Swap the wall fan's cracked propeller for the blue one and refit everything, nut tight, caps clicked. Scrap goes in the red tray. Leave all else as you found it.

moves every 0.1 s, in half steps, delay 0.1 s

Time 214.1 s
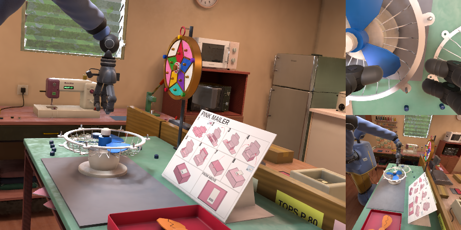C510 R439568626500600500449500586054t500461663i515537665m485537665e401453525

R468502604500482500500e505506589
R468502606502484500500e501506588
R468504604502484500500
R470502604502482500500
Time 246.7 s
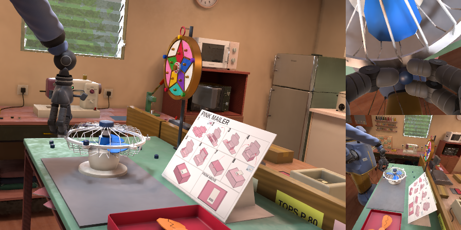C510 R409586584500600500497500400010t500482659i515514660m485515660e391453484

Rt500496500i500504500m500504500
Ri500504500m500504500
Ri500503500
hold
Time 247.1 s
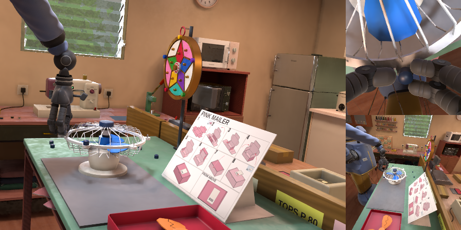C510 R409586584500600500497500400018t500479659i515519660m485519660e391453484

Rm500501500
hold
R498496502
hold
R498490502
R498482502
R496474500
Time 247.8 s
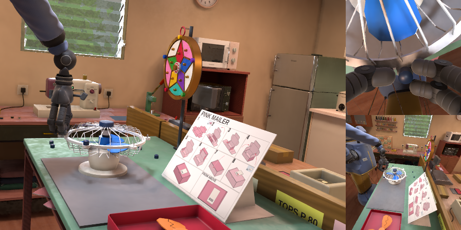C510 R409585584500600500497500400019t500478659i515519660m485520660e390453484

R496470494
R498478478
R497490466e495520454
R496502474e513532463
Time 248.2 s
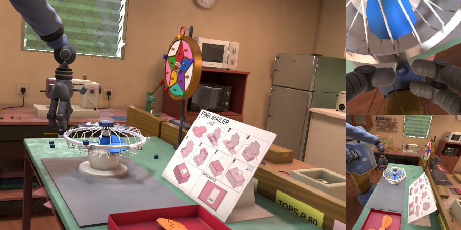C510 R409580581500600500497500400019t500478659i515519660m485520660e387452480

R499508490e523530482
R500514504e524522498
R499518508e518516503
R498522506e516514505
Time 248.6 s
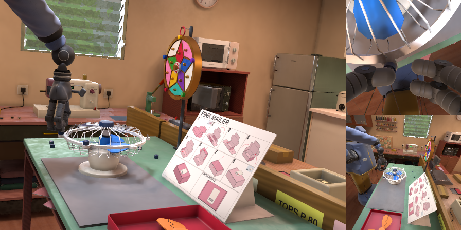C510 R409583578500600500497500400018t500479657i515520660m485520660e391458476

R498526502
R498522498t500497505
Rt500496507
R498518496t500495509
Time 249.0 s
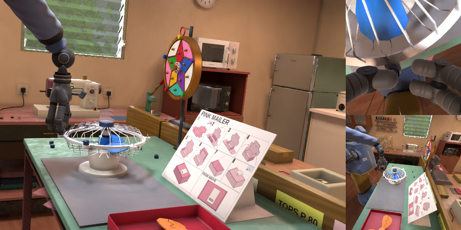C510 R409584579500600501497501400015t500482653i515520660m485520660e392459476

R498514496t500494509
R496498496t500493510
R494482500t500493510
R491474515t500493509
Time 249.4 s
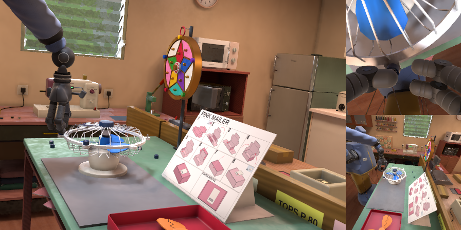C510 R409583578500600501497501400017t500480658i515520660m485520660e391458475

R487474533
R490482527t500501499e498484524
R493492512t500504495
hold
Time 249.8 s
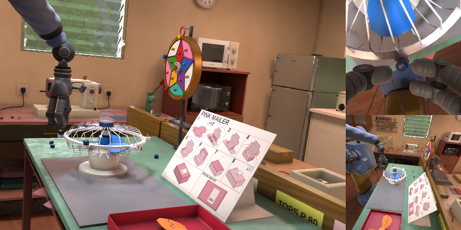C510 R408579583500600500497500400023t500474664i515520660m485520660e390455480

Rt500503497
Rt500501499
Rt500500499
Rt500500499
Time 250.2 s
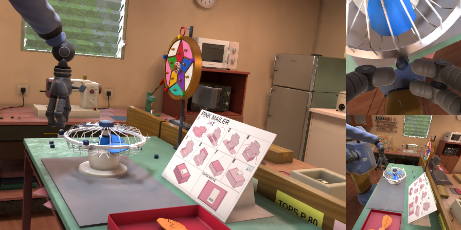C510 R408579582500600500497500400019t500479659i515520660m485520660e390455480

hold
R498498502
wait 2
R496486506
R493474516500502500500
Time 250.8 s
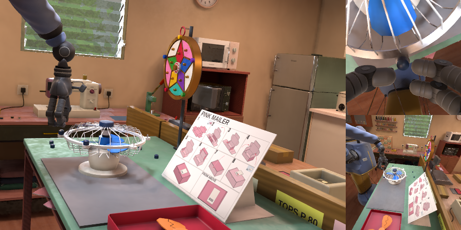C510 R408579583500600500497500400019t500479659i515520660m485520660e390455480

R481472543500510500500
R470480574500516500500e509482561
R463500595500520500500e521484588
R460516603500522500500e533494597
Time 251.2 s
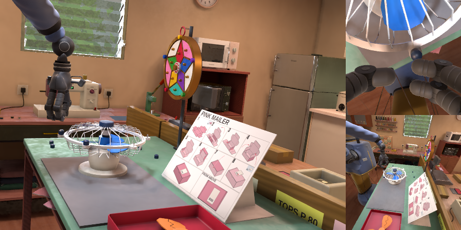C510 R404574591500600500491500400019t500479659i515520660m485520660e390452487

R458528603500524500500e541506601
R460532599502524500500e539512601
R458536599502522500500e536514603
R458534601502522500500e532516607
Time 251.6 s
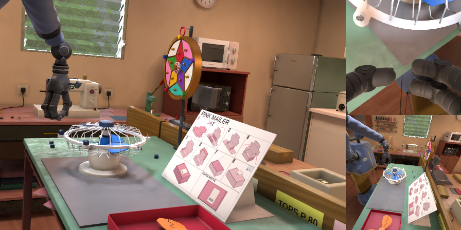C510 R396580615500600499472499404019t500479659i515520660m485520660e399451516

R458534601502524500500e528520608
R458536601502524500500e524524606
R460540599502522500500e522530606
R461544597502522500500e520534606
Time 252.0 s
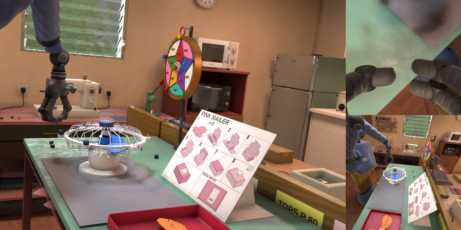C510 R388587634500600499458499409019t500479659i515520660m485520660e402453535

R463552593502520500500e518540606
R468564584502518498500e518546602
R473576566502516498500e523554588
R480578547502512500500e525554570
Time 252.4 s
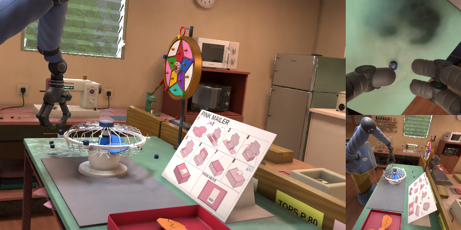C510 R381599653500600499445499416019t500479659i515520660m485520660e405461559

R490562525
R495540510
R496518502
R498506500
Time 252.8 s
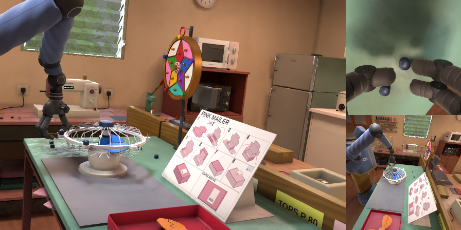C510 R379612660500600499441499420019t500479659i515520660m485520660e409470570

hold
hold
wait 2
R498498500
R498498498
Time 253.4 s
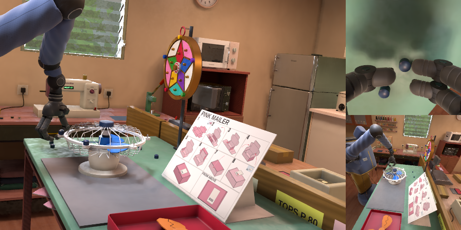C510 R379613660500600500441500419019t500479659i515520660m485520660e409470570

hold
hold
hold
R500510504
R500522504
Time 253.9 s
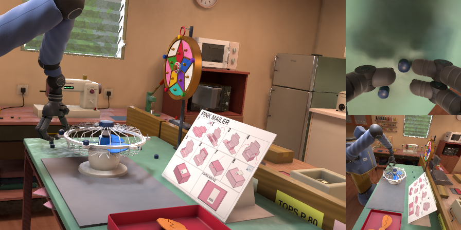C510 R379613659500600500441500419019t500479659i515520660m485520660e409471570

R500532504
R500534502
R498528500
R498518500
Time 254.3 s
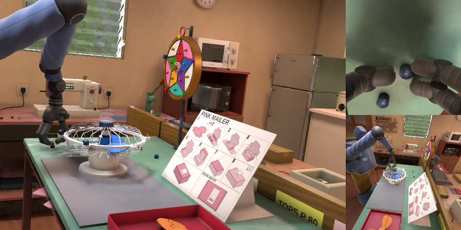C510 R379619660500600500441500419019t500479659i515520660m485520660e411475573

hold
hold
Rt500504500i500495500m500495500
R498500502t500505500
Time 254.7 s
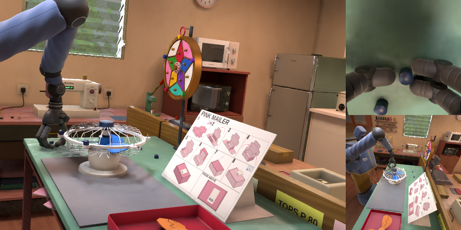C510 R379622660500600500441500419019t500479659i515519660m485520660e412476574

Rt500505500i500495500m500495500
Rt500504500i500495500m500495500
Rt500498500i500495500m500499500
Rt500499499i500499499
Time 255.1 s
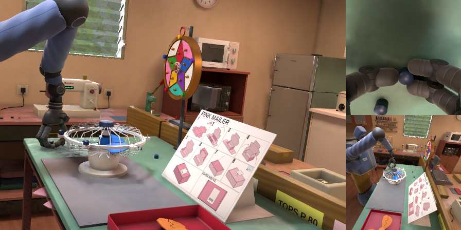C510 R379622660500600500441500419009t500483659i515514661m485515661e412476574

R498500500t500501498i500499498m500498498
Rt500505497i500499498m500497498
Rt500504499m500498499
Ri500499500m500498499
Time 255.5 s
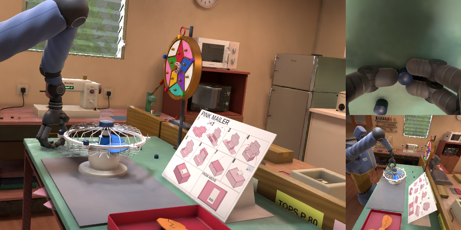C510 R379622660500600500441500419009t500482658i515513659m485514660e412476574

Rm500497499
Rt500503499i500498500
Ri500497499
R498496502
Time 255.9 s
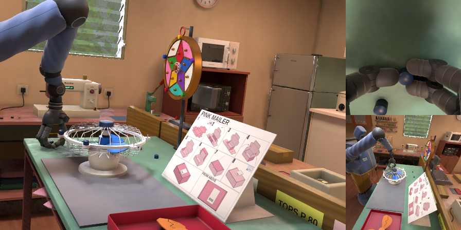C510 R379622660500600500441500419008t500483658i515513660m485514660e412476574

R498484500m500496499
R500466498500502500500t500504499e491478483
R511440489500504498500i500497499
R522418478500508498500t500504498
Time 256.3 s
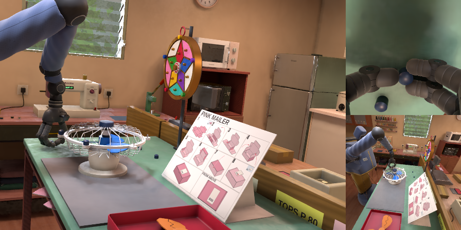C510 R379619660500600500440500420008t500483658i515513660m485514660e411474572

R535410464500512500500m500496498
R548412453500516502500t500504498e491456409
R558418446500520500500i500496498
R561424440498520500500
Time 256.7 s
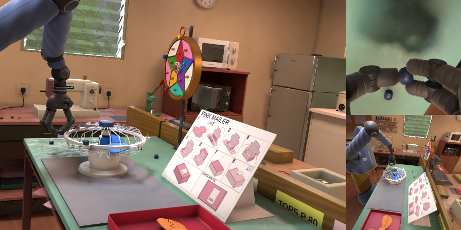C510 R387601652500600501434500425007t500484658i515513660m485514660e408464556

R563430439498520500500
R565434437498522500500
R567436437498524500500e484478415
R567442435498524500500e482480420
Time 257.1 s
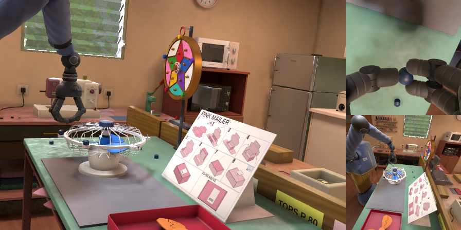C510 R402584637500600501422500438007t500484658i515513660m485514660e406457531

R565454437498522498500e487490427
R561474440498520498500e495500439
R541498461498514500500e505508464
R517516483e511512491
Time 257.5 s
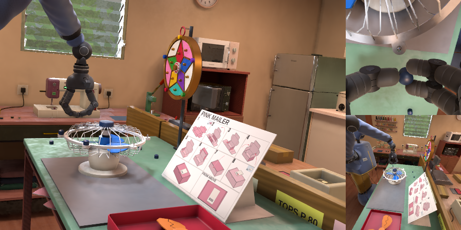C510 R415577625500600501414500450007t500484658i515513660m485514660e404456519

R502516498
hold
R496498502
hold
